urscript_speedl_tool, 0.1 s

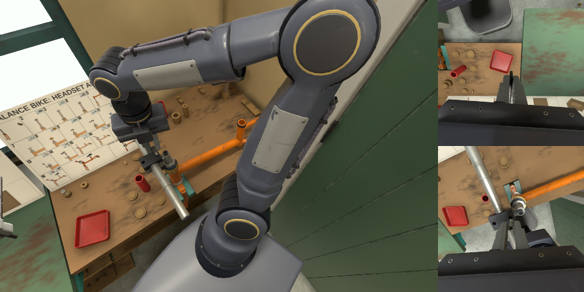R -172 454 298, 0 100 0, 94 0 33, 12. L -423 431 86, 0 100 0, -87 0 -50, 5. Base. Camera 1512, 0 83 55, 100 0 0

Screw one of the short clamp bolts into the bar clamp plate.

speedl(in_tool([0.012, -0.005, 0.020, 0.00, 0.00, 0.00]), a=5) # right
rq_move(255) # right
speedl(in_tool([0.000, 0.000, 0.000, 0.00, 0.00, 0.00]), a=5) # left
rq_move(254) # left
set_base([0.000, 0.000, 0.00])
